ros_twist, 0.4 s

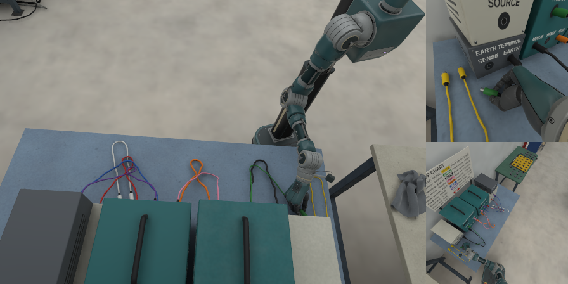R 541 -399 14, 52 20 -83, 36 -93 0, 4, tips 16 32 124, 16 58 125, 7 44 67, -9 40 59, -21 39 54. Base. Camera 689 -917 1108, -44 22 -87, 31 95 8

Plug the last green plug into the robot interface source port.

twist: {linear: {x: 0.000, y: 0.000, z: 0.063}, angular: {x: 0.00, y: 0.00, z: 0.00}}
gripper: {position: 0.000}
thumb: {thumb_x: -0.002, thumb_y: -0.014, thumb_z: 0.011}
index: {index_x: -0.005, index_y: 0.018, index_z: 0.011}
middle: {middle_x: 0.000, middle_y: 0.000, middle_z: -0.008}
ring: {ring_x: -0.002, ring_y: 0.002, ring_z: -0.002}
little: {little_x: -0.001, little_y: 0.002, little_z: -0.003}
cmd_vel: {linear: {x: 0.000, y: 0.000}, angular: {z: 0.000}}
